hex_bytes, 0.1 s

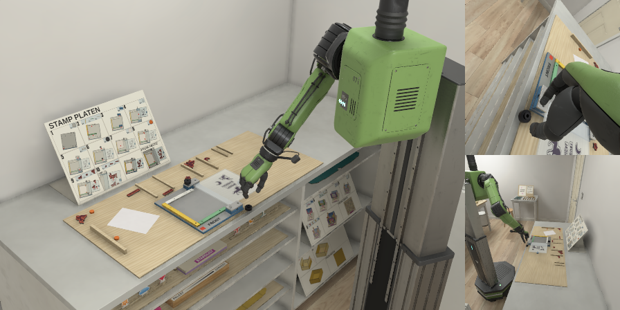R 82 991 1516, -7 97 25, -80 10 -60, 20, tips 15 22 124, 15 71 125, 6 43 74, -9 40 66. Base. Camera 1067, 1 49 87, 100 -2 0

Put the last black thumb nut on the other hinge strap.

7FF7FF81675E77D702CB7800800800800800800800800800800800800800800800
